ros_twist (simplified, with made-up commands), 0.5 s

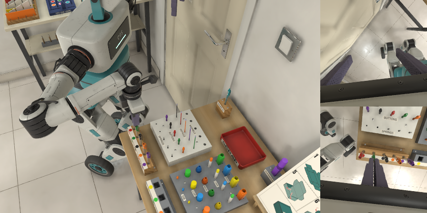R 330 -298 132, 0 0 -100, 66 -75 0, 3. L 316 307 285, 0 0 -100, 0 -100 0, 128. Base. Camera 618 -839 988, -20 59 -78, 95 33 0

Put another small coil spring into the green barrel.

right_twist: {linear: {x: -0.001, y: -0.001, z: -0.036}, angular: {x: 0.00, y: 0.00, z: 0.00}}
right_gripper: {position: 0.000}
left_twist: {linear: {x: 0.000, y: 0.000, z: 0.000}, angular: {x: 0.00, y: 0.00, z: 0.00}}
left_gripper: {position: 0.128}
cmd_vel: {linear: {x: 0.000, y: 0.000}, angular: {z: 0.000}}
